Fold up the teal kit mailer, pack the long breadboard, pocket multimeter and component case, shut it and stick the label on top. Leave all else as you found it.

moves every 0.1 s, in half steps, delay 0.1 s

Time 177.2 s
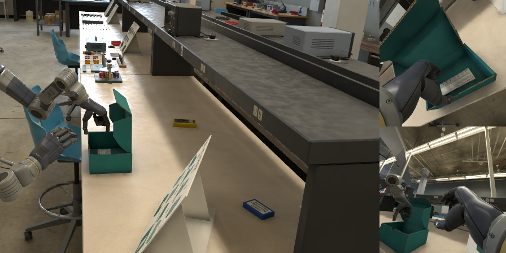C519 R408633570532525591540409511052t515513624i521580625m504580625r488581621l473582609e318667550 L417653654499600500403499476044t515494624i515413625m506457574r490459565l478461559e348645697

hold
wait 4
R495498504
R495496504
hold
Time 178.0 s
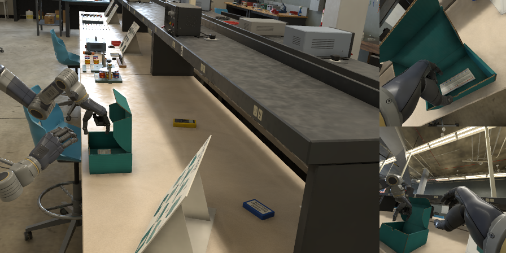C519 R408633570532525591540409511052t515513624i521580625m504580625r488581621l473582609e318667550 L417653654499600500403499476044t515494624i515413625m506457574r490459566l478461560e348645697

hold
R496498502
hold
L490498510497498498500
L476494527492494497500
L463490547486488495500
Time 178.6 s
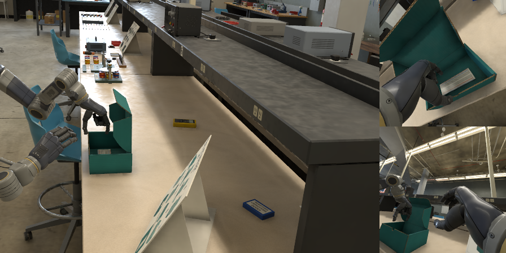C519 R408632570532525591540409511052t515513624i521580625m504580625r488581621l473582609e317667550 L417653655500600499403499475044t515494624i515413625m506457574r490459566l478461560e348646698

L450486563481484492500
L442484574478484490500
L441484576477482491500
L439484575477482491500
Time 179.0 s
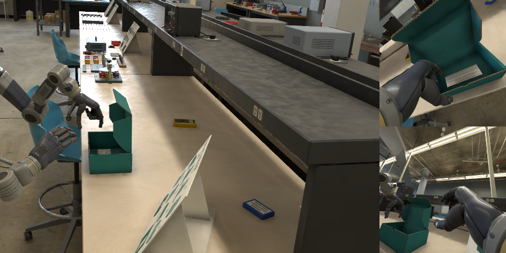C519 R408632571532525591540409511052t515513624i521580625m504580625r488581621l473582609e317667550 L407651667506599486406501465044t515494624i515413625m506457574r490459566l478461560e337654704

L440486573477482491500e434536518
L445488566478484492500
L454488556483486493500
L468492539489490495500
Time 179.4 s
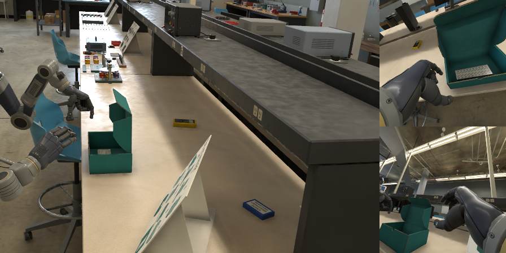C519 R407632571532525591540409511052t515513624i521580625m504580625r488581621l473582609e317667550 L395647682516594470412500453044t515494624i515413625m506457574r490459566l478461560e323662707

L486496517496496499500
hold
hold
hold
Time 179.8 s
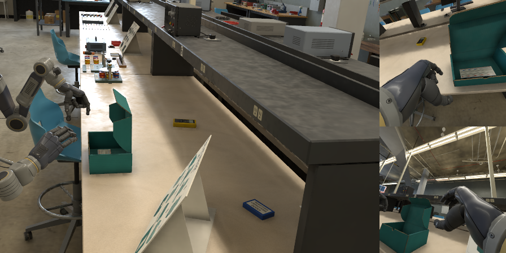C519 R407632571532525591540409511052t515513624i521580625m504580625r488581621l473582609e317667550 L391646687519592466414499449044t515494624i515413625m506457574r490459566l478461560e319664707

hold
hold
B504501501
B512502503
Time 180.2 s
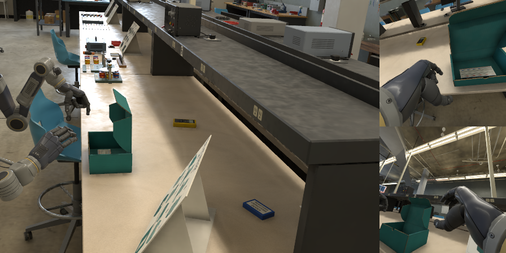C519 R408632571532525591540409511052t515513624i521580625m504580625r488581621l473582609e317667550 L391646687519592466414499449044t515494624i515413625m506457574r490459566l478461560e319664707

B522503506
B531504508
B539506510
B545507512
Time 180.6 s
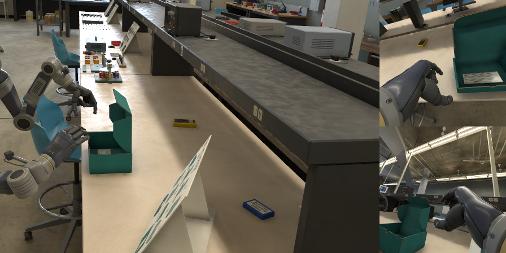C519 R419632576530525592540409512052t515513624i521580625m504580625r488581621l473582609e327667554 L400646692520592467415500447044t515494624i515413625m506457574r490459566l478461560e326664710

B550508514
B554509515
B556509515
B556509515
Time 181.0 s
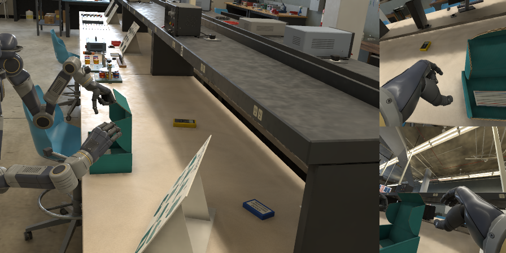C519 R443632590526525593539409514052t515513624i521580625m504580625r488581621l473582609e351667563 L419646705521592468417499444044t515494624i515413625m506457574r490459566l478461560e343664719

B555509515
B552508514
B548507512
B542507511
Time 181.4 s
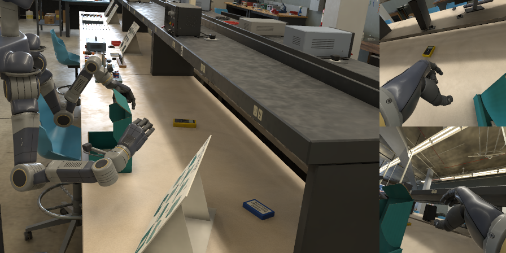C519 R467633605522525594539409516052t515513624i521580625m504580625r488581621l473582609e377667574 L439647719523592469420499440044t515494624i515413625m506457574r490459566l478461560e362664730

B535506510
B527504507
B518502505
L494498498 B508501502
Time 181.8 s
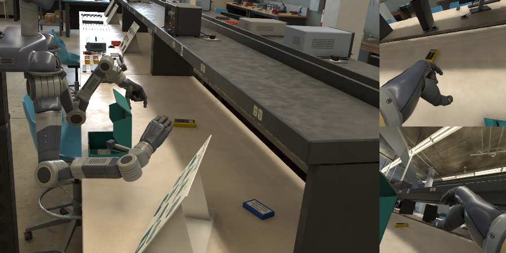C519 R482632615519526595538409517052t515513624i521580625m504580625r488581621l473582609e393667582 L450647728523592469422499438044t515494624i515413625m506457574r490459566l478461560e374664738

hold
hold
hold
hold
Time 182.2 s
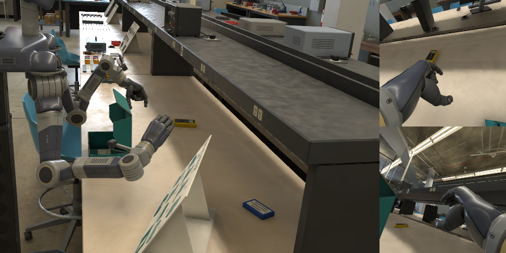C519 R482632615519525595538409516052t515513624i521580625m504580625r488581621l473582609e396667583 L450646728524592469422499438044t515494624i515413625m506457574r490459566l478461560e376664738

L525510524500488500500t500501500i500498500
L544518545501476498500t500510500i500490500
R496498499 L557524559501470498500t500515500i500486500
L563526567501466498500i500487499
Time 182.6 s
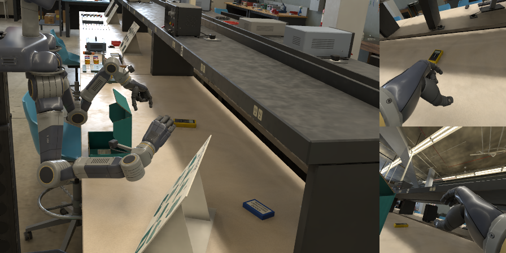C519 R482632615519525595538409517052t515513624i521580625m504580625r488581621l473582609e396667583 L457649734527592473429500429053t515499624i515407626m506457574r490459566l478461560e377664739

L568528571502464497500t500507499
L569528572502462497500
L569528569504464498500
L567528568504464498500e537474513
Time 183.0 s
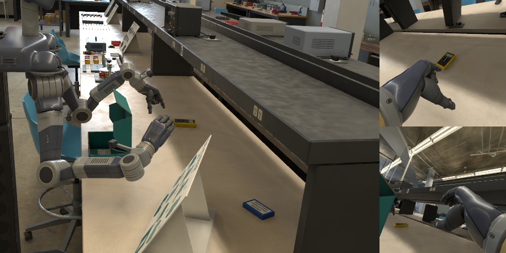C519 R482632615519525595538409517052t515513624i521580625m504580625r488581621l473582609e396667583 L473656750534592482451501413068t515509624i515397625m506457574r490459566l478461560e382661740

L568530566501464498500e541468514
L570532568499464497500e548464508
L571536566498464499500e555458504
L571536563498462499500e563450500
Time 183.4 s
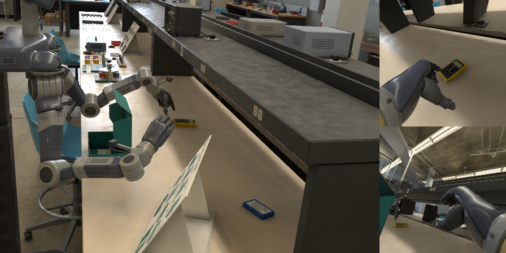C519 R482632615519525595538409517052t515513624i521580625m504580625r488581621l473582609e396667583 L488663766537592492475501403068t515510624i515397625m506457574r490459566l478461560e391654742

L567534561498464499500e564442495
L560532554498468499500e563434493
L545524541498476499500
L528514526499484497500
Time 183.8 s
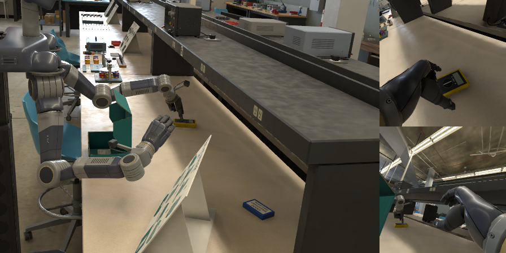C519 R482632615519525595538409517052t515513624i521580625m504580625r488581621l473582609e396667583 L503671778538593499500499400068t515510624i515397625m506457574r490459566l478461560e405642742

L513506513
L501500506501496498500
L497498501
L498498499500500500500
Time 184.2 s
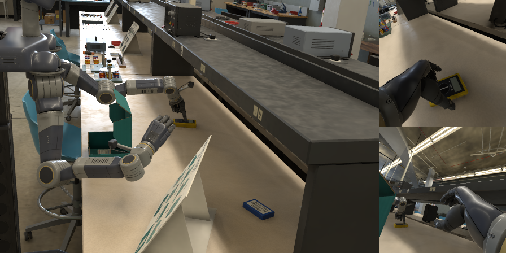C519 R482632615519525595538409516052t515513624i521580625m504580625r488581621l473582609e396667583 L505673781539592501506499400068t515510624i515397625m506457574r490459566l478461560e409636741

hold
L497500501t500493501i500504501
L496512499t500485501i500512501
L495524497i500512500
L496534495500502500500t500489500i500511500
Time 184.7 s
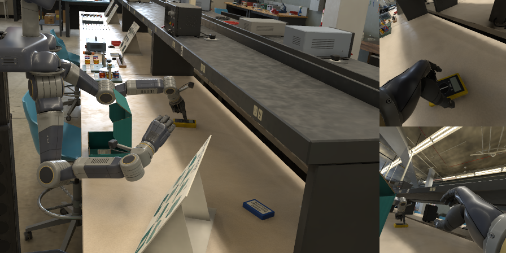C519 R482632615519525595538409516052t515513624i521580625m504580625r488581621l473582609e396667583 L506674781538592501506499400059t515503625i515402626m506457574r490459566l478461560e409636741

L497534498t500491500i500510500
L497524498500502500500t500494500i500506501m500500499r500500499
Lt500485499i501514500m500500497r500500497l500500498
L496506499t501476497i502524498l501500497
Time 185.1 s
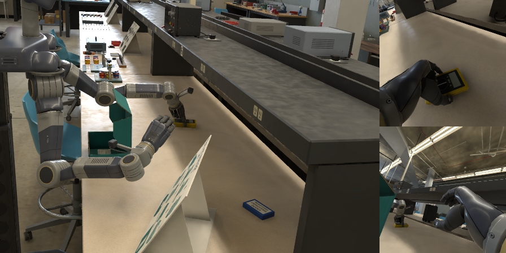C519 R482632615519525595538409516052t515513624i521580625m504580625r488581621l473582609e396667583 L506680780539592501504499400044t516494625i515412626m506457574r490459566l478461560e409638740

Lt500474497i502526497m500500497r500500497
Lt500473497i502528497m500500497r500500497l501499498
Lm500500497l500500498
Lm500500497r500500497l500500498
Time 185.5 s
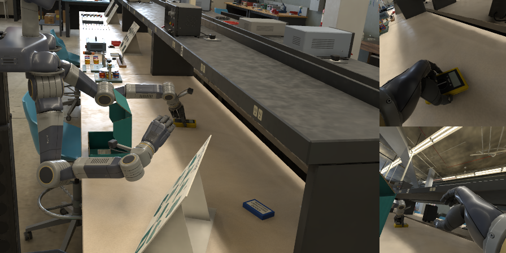C519 R482632615519525595538409516052t515513624i521580625m504580625r488581621l473582609e396667583 L505680780539592501504499400042t516492624i515413626m506456570r490460562l479460557e408638740

Lm500500497l500500498
Lm500500497r500500497l500499498
hold
Lm500500497r499499497l500499498
hold
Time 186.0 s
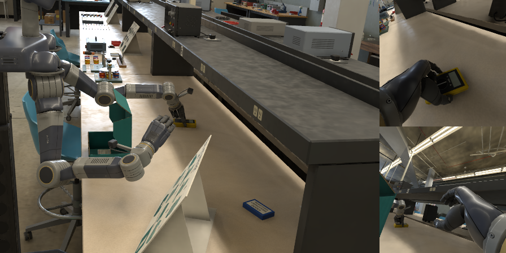C519 R482632615519525595538409516052t515513624i521580625m504580625r488581621l473582609e396667583 L505680780539592501504499400042t516492625i515413626m506456566r491460558l479459553e408638740

L496494499
L496484499m500499499r500499499l500499499
L497464501
L496446499
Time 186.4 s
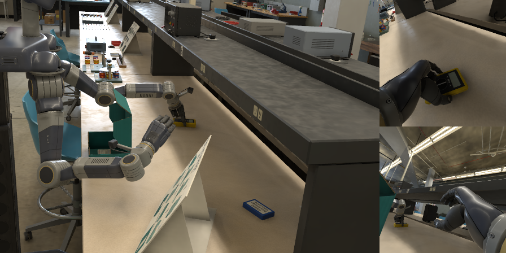C519 R482632615519525595538409517052t515513624i521580625m504580625r488581621l473582609e396667583 L505679780538593501504499400043t514492625i515413626m506456563r490458556l478458552e408638740

L485446490500506500500
L471454478501512498500
L450460463503522499500
L435464450503530499500
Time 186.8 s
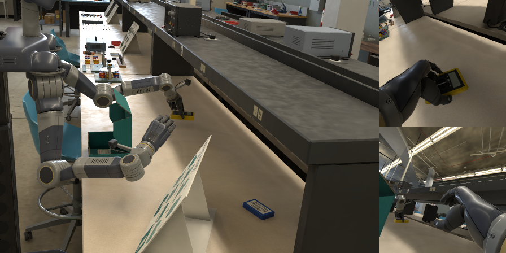C519 R482632615519525595538409516052t515513624i521580625m504580625r488581621l473582609e396667583 L501668776539592499498500400043t514492625i515413626m506455563r490458556l478458551e406641742

L424466441503534499500t503473497r500499499
L422468434503536499500e437552503
L423470432502536501500
L426470435500536500500
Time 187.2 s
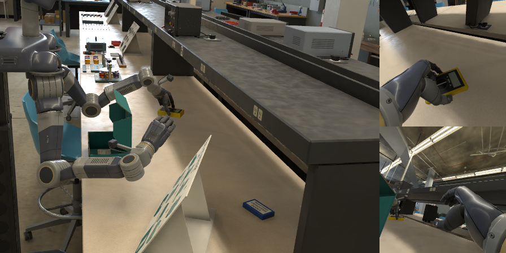C519 R482632615519525595538409516052t515513624i521580625m504580625r488581621l473582609e396667583 L485661763538592491472503404043t515492625i515413626m506455563r490457556l478458551e392654742

L428470436499536502500
L429472437499536502500
L432472436499534502500
L433472435498534503500
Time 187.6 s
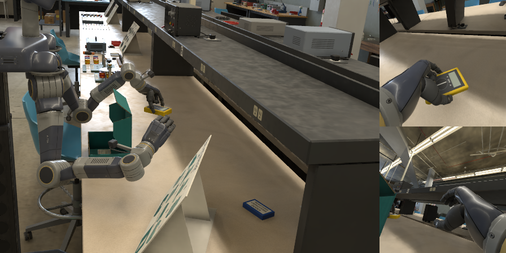C519 R482632615519525595538409516052t515513624i521580625m504580625r488581621l473582609e396667583 L470654748534592482448502414043t515492625i515413626m506455563r490457556l478458551e382661740

L432472434498536503500e480508498
L430470432496536502500e481506499
L435472439496532502500e488504499
L447478449498528503500
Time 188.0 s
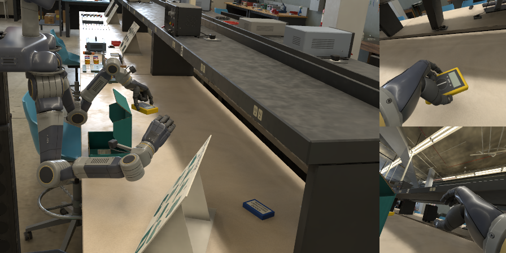C519 R482632615519525595538409517052t515513624i521580625m504580625r488581621l473582609e396667583 L455648733527592472428500430043t515492625i515413626m506455563r490457556l478458551e377664738

L469488471499518502500
L490496490
hold
hold
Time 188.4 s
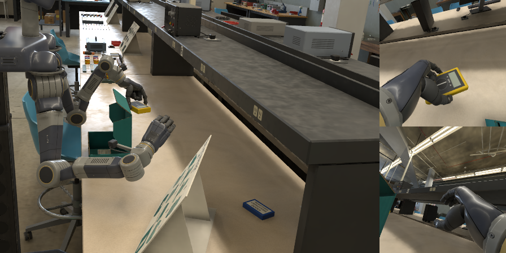C519 R482632615519525595538409516052t515513624i521580625m504580625r488581621l473582609e396667583 L450646728524592469421500438043t515492625i515413626m506455563r490457556l478458551e376665738

hold
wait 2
L498498499
hold
hold
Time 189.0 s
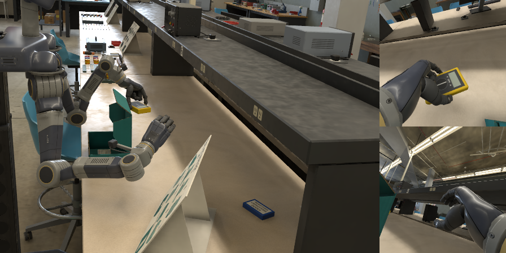C519 R482632615519525595538409516052t515513624i521580625m504580625r488581621l473582609e396667583 L450646727523592469421499438043t515492625i515413626m506455563r490457556l478458551e376664738

L497498501
hold
B497499500
B489497501
B476494503
B463491504
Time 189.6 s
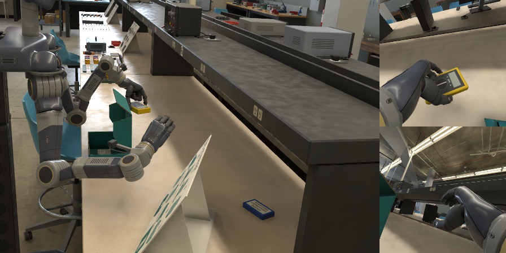C519 R481633615519526595539409517052t515513624i521580625m504580625r488581621l473582609e394667582 L449647727523592469421499438043t515492625i515413626m506455563r490457556l478458551e374664737

B452489505
B446487506
B442485507
B442485506
